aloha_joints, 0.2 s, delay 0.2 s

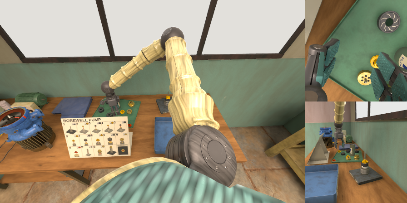R joints 113 55 36 104 96 54 -9, 686 -404 127, -1 0 -100, 77 -64 -1, 64. Torso joints 728. Base. Head -55 45. Camera 97 -66 848, 40 -58 -71, -82 -57 0
[1.969, 0.957, 0.630, 1.823, 1.678, 0.943, -0.157, 0.57, 0.728, 0.000, 0.000, 0.000, -0.962, 0.792]

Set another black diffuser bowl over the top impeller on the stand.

[1.836, 0.814, 0.700, 1.591, 1.793, 0.904, -0.260, 0.57, 0.726, 0.000, 0.000, 0.000, -0.961, 0.792]
